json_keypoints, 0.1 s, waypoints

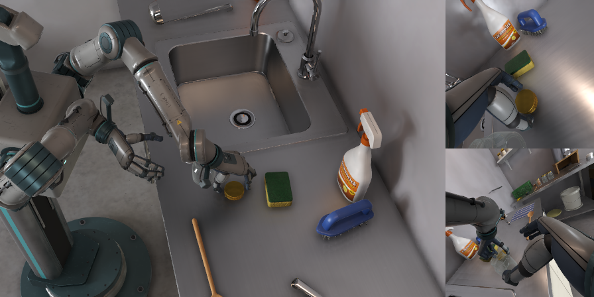R 403 -36 121, 89 29 -34, 31 -95 0, 90, tips 15 -5 122, 21 99 120, 4 101 123, -12 100 120, -28 98 100. L 604 -29 25, -1 0 -100, -90 -43 0, 64, tips 15 -8 122, 24 -86 123, 6 -87 123, -9 -31 76, -18 -32 69. Camera 711 -818 1221, -11 60 -79, 98 20 2
{"right": {"points": [295.7, -70.7, 161.9, 386.0, 16.6, 121.3, 420.1, -87.7, 121.3], "thumb": [15.0, -4.8, 122.0], "index": [21.1, 99.1, 120.5], "middle": [4.2, 100.8, 123.4], "ring": [-12.0, 100.4, 119.5], "little": [-27.6, 98.0, 100.3]}, "left": {"points": [604.6, -28.9, 145.4, 566.2, -46.8, 25.6, 641.6, -10.5, 25.2], "thumb": [14.7, -8.0, 122.0], "index": [23.8, -86.3, 123.1], "middle": [6.3, -87.1, 122.8], "ring": [-8.6, -30.8, 76.4], "little": [-18.4, -31.8, 68.5]}}

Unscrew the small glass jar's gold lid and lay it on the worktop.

{"right": {"points": [295.5, -70.6, 164.1, 385.2, 16.8, 122.4, 419.5, -87.8, 122.1], "thumb": [15.4, -5.4, 121.8], "index": [21.2, 99.1, 120.5], "middle": [4.3, 101.5, 123.2], "ring": [-11.9, 101.0, 119.1], "little": [-27.7, 98.1, 100.6]}, "left": {"points": [599.6, -24.2, 183.4, 559.4, -42.5, 63.6, 638.7, -5.5, 63.3], "thumb": [14.7, -5.0, 122.0], "index": [23.8, -90.3, 123.1], "middle": [6.3, -90.1, 122.8], "ring": [-8.6, -30.8, 77.3], "little": [-17.4, -32.7, 70.5]}}
